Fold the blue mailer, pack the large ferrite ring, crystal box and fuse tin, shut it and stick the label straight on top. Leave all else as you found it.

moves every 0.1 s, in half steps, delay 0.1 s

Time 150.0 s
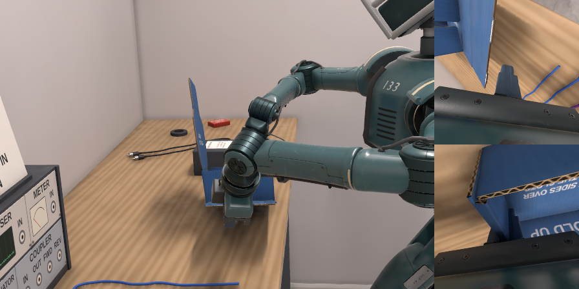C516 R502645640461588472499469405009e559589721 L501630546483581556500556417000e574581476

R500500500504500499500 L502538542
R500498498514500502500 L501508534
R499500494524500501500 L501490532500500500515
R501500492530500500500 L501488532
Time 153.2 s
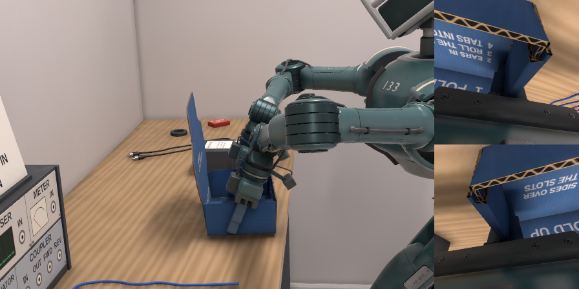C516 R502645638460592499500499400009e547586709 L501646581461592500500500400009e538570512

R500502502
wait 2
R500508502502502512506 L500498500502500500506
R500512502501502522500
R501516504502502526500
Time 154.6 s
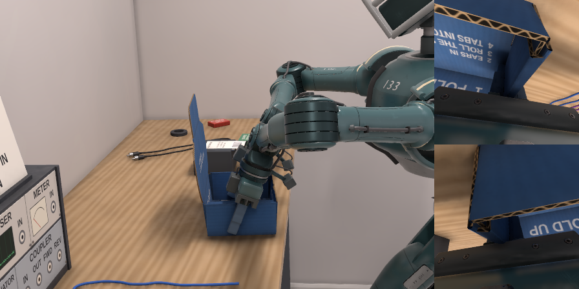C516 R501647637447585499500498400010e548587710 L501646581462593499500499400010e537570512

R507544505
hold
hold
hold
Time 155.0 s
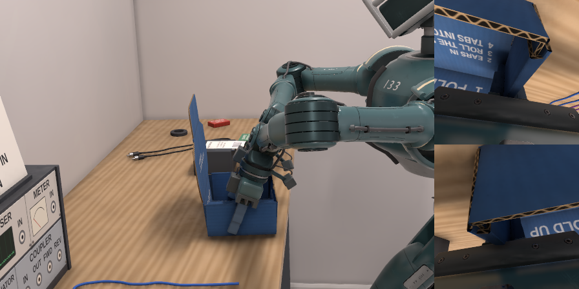C516 R502648637449586499499498400013e548588710 L501646581462593499500499400010e537570512

hold
R505540503
hold
hold
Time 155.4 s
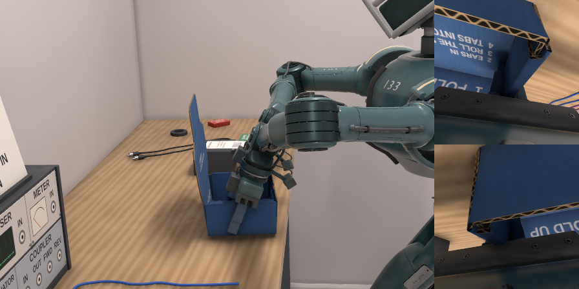C516 R502648638449586499499498400013e548587710 L501646581462592499500499400010e537570512

R505520503 L496502501502500514500
R505500503503500510505 L496508501502500526500
R503490504 L500512500504500526500
R497488505 L500514500501498520500
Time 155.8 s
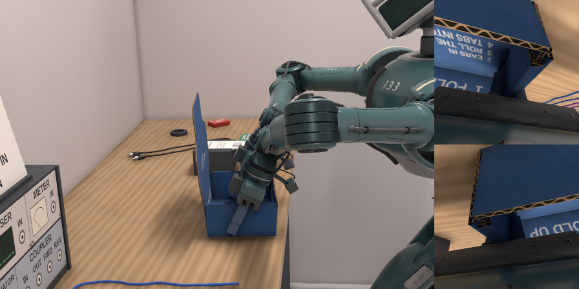C516 R502646637448586500500499400018e548587710 L501647581452588501499500400010e538571511

R496492503 L502522500500498512500
L506526499
R500500500 L506526499
L506528499
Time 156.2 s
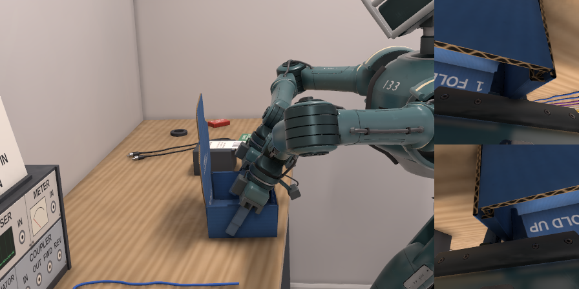C516 R502645638446584500499500400018e548587711 L500647581448585501500501400010e537571511

L508532499
L508536499497500508510
L508540499497500507503
L508544499
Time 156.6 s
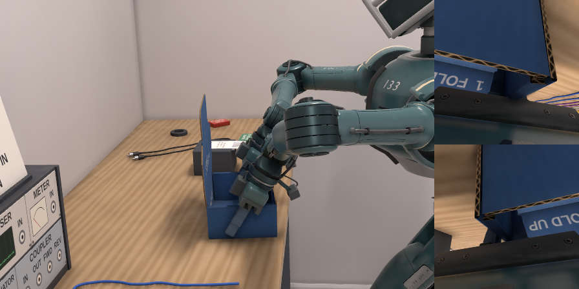C516 R502645638445584500499500400018e548587711 L500647581448585501500501400016e537572511

L508544497
hold
hold
hold
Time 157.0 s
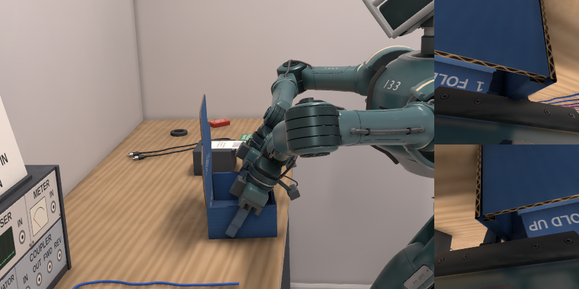C516 R502645638445584500499500400018e548587711 L500648581449586502500502400013e538572511

hold
hold
hold
R496502501
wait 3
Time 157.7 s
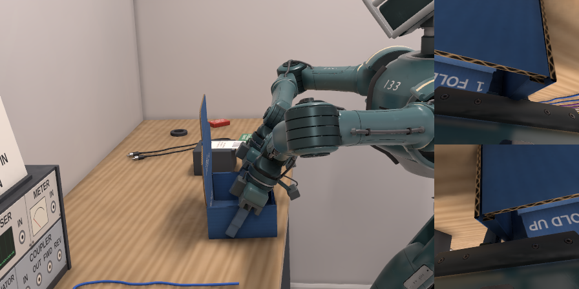C516 R502645638445584500499500400018e548587711 L500648581449586502499502400013e538572511

R526476498500500498508 L512514496495498509509
R554446498499500496515 L521482495495498509516
R555416504500500486500 L544436494497498507500
R538402515501502478508 L563402491498498498510e525436480
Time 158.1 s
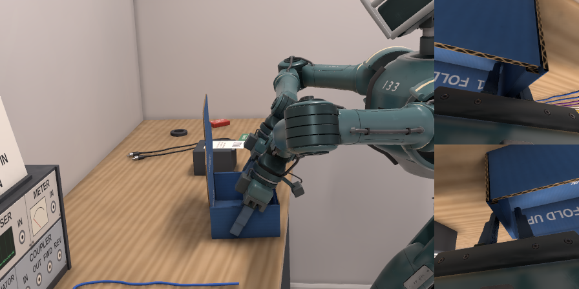C516 R511634638449586500499499400033e550581713 L506641581449586501500501400029e539568510

R505424550501504482500 L551400475499498490500
R474458587501510490506 L527412450500498484500
R452476618499514494500 L510434414500496488500
R443482635499516496506 L499454381499494494505
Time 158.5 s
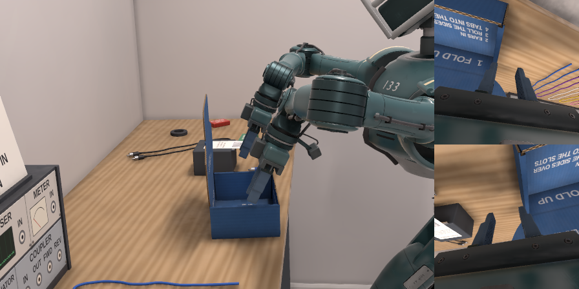C516 R507622656458591503493500400044e561576723 L512622569456590499502501400034e551559497

R443488635499516496500 L501466363500494498500
R444494631499516496506 L508470359500492498503e620536406
R446496629500516498500 L532478368500492498500e624544424
R448498629500516498506 L556484381500492498503
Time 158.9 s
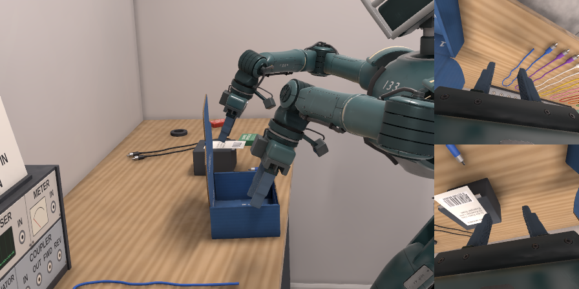C516 R494620685461592507481499402056e573578730 L515615539457590497508501400042e577567476

R449500626502516498500 L571490387500492498500
R449502622502516498505e504496501 L575498392500492498503
R447506623500516498500 L576504394500492498500
R447510623499514496506 L572508395500494498500
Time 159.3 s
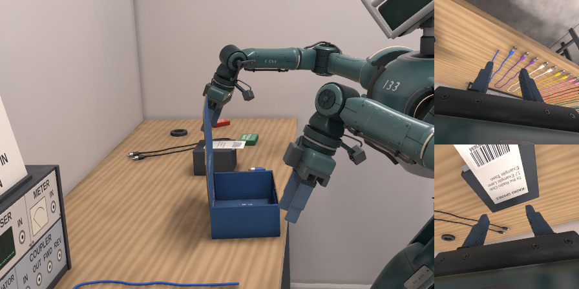C516 R483620713464593511469499405067e574578731 L531614515457590495514501401048e607586469

R448518619499514496500 L564510408498494498500e602586520
R450520616500514498504 L552510426498494498500e574568524
R456520601500512498500 L528506458
R463516578502510500500 L510502484500498498503
